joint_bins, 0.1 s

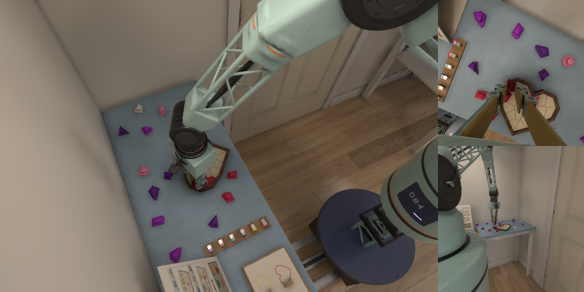R joints 28 53 96 0 31 -46, 756 -393 72, 0 0 -100, 30 -95 0, 24. Torso joints 202. Base. Camera 860 -7 986, -22 -45 -87, -90 43 1

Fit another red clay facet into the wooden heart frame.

129 128 129 128 127 97 29 128 128 128 128
